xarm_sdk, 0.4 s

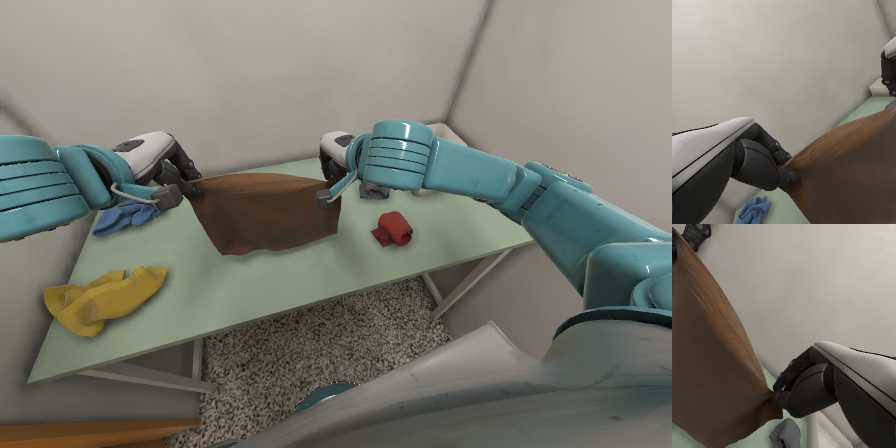R 481 -159 1035, 31 0 -95, 95 2 31, 0, tips 16 42 123, 21 55 124, 4 53 124. L 502 77 1081, 29 -20 -94, -93 18 -32, 0, tips 14 -38 125, 21 -50 126, 5 -51 126. Base. Head -22 52. Camera 138 -28 1356, 57 -23 -79, -38 -93 0
right.set_servo_cartesian([481.2, -158.7, 1034.8, 161.9, 0.1, 91.1])
right.set_gripper_position(0)
right.move_thumb(15.5, 42.3, 122.5)
right.move_index(20.6, 54.6, 124.2)
right.move_middle(3.9, 53.1, 124.1)
left.set_servo_cartesian([501.6, 77.3, 1080.6, -161.0, -7.7, -103.7])
left.set_gripper_position(0)
left.move_thumb(13.7, -37.8, 125.4)
left.move_index(21.2, -50.5, 125.7)
left.move_middle(4.7, -50.7, 125.6)
base.move(0.0, 0.0, 0.0)
head.move(-22.0, 52.1)

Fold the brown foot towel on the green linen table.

right.set_servo_cartesian([457.3, -157.9, 1008.4, 169.3, 0.3, 91.0])
right.move_thumb(17.5, 56.4, 116.5)
right.move_index(19.8, 43.6, 120.2)
right.move_middle(4.9, 48.1, 122.1)
left.set_servo_cartesian([478.0, 78.9, 1061.2, -168.5, -7.9, -102.6])
left.move_thumb(17.2, -62.7, 115.7)
left.move_index(19.8, -35.7, 119.7)
left.move_middle(5.0, -43.7, 122.2)
base.move(0.1, -0.1, 0.0)
head.move(-21.9, 52.1)
